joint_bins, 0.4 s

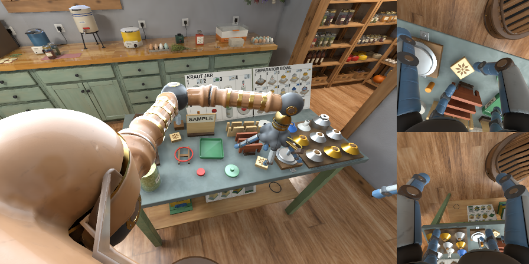R joints 63 78 -67 117 90 -115 -38, 584 -346 230, 0 0 -100, 0 100 0, 195, tips 0 -110 179, 109 0 179, 0 109 179, -109 0 179. L joints 33 82 -89 102 82 -93 89, 668 84 77, -1 1 -100, -94 -35 0, 68, tips 0 47 178, 140 0 163, 0 -41 177, -140 0 163. Torso joints 296. Base. Head 37 44. Camera 103 48 684, 57 44 -70, 61 -79 0

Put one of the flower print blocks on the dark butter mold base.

128 128 128 128 128 128 128 255 128 128 128 128 128 128 128 128 128 128 128 128 129 123 124 128 122 132 121 87 128 126 129 128 128 128 128 124 129 128 128 128 128 128 128 128 128 128
